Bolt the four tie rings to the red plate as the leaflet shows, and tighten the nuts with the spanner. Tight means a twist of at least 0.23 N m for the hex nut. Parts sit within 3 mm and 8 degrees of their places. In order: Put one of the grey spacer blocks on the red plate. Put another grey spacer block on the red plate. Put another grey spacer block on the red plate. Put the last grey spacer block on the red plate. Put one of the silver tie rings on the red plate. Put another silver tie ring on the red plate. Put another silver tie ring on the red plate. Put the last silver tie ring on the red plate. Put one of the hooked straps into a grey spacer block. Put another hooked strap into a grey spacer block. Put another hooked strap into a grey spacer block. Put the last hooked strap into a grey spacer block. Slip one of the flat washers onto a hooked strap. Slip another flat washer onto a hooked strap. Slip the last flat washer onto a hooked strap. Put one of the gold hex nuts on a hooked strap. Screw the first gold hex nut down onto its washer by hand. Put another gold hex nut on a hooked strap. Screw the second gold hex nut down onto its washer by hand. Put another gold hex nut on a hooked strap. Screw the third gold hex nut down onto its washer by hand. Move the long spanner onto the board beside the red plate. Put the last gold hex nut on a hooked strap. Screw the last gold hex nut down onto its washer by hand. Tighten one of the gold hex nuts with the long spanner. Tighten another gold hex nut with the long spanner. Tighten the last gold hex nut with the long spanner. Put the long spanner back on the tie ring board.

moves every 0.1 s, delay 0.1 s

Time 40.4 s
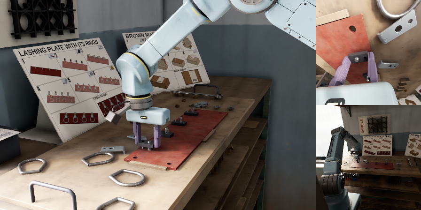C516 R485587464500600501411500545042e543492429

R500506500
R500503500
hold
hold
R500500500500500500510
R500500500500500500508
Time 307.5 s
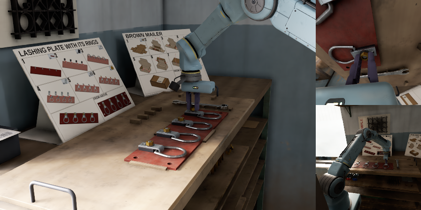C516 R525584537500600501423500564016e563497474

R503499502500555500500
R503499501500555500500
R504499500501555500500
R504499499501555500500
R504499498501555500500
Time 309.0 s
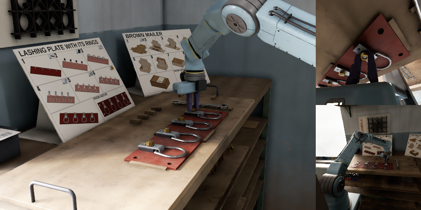C516 R528584537500600499586500551024e551503464

hold
R501500500
R504500501
R505501503500496500500
R502501504500484500500
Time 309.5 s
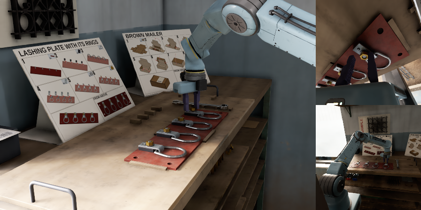C516 R529584537500600499585500552032e551503465

R498500504500470500500
R496500504500456500500
R495500504499448500500
R493499503499446500500
R493500501500445500500
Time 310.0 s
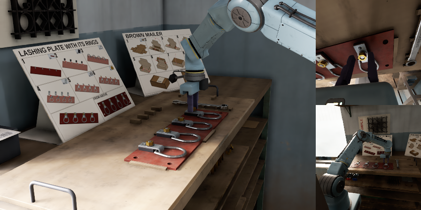C516 R528584539500600500530500595032e557501470

R493500499500445500500
R493500498499444500500
R494500497499445500500
R494500496500445500500
R495499495500446500500
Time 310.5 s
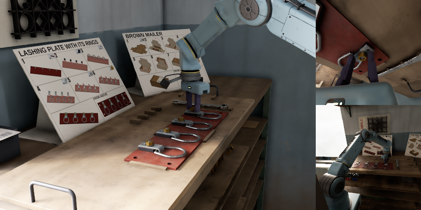C516 R524584538500600500432500574032e563498475

R497500494499445499500
R498500493499445499500
R500500492500445500500
R502500493500445500500
R502500493500446500500
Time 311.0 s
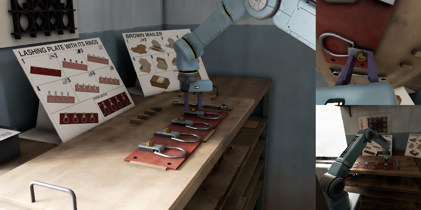C516 R523584535500600501402500479032e569495478

R503500494499445500500e517494511
R505500495499444500500e519495512
R507500497500444500500
R507500496500445500500
R507499498500445500500
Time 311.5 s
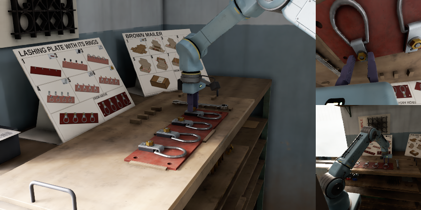C516 R526584532500600500468500405032e578492484

R508500501500445500500
R507500502499444500500
R507500503499445500500
R505500505500447500500
R504500505500446500500e516508515
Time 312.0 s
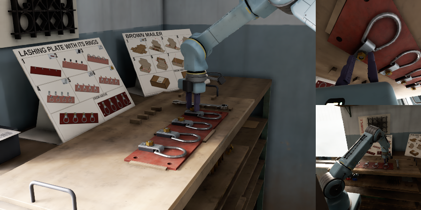C516 R529584532500600500565500424032e586493490

R503501506499446500500e523516523
R502501507499446500500e528524528
R498500507500447500500e524530527
R495499505500449500500e517530522
R496500504500457500500e509520513
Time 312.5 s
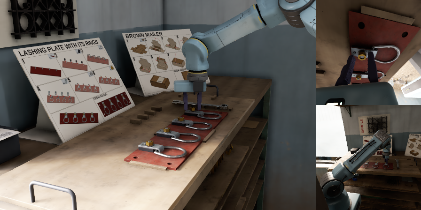C516 R530584535500600500599500515032e599506502

R498500503500468500500e502509505
R499500501500483500500
hold
hold
R500500500500500500468
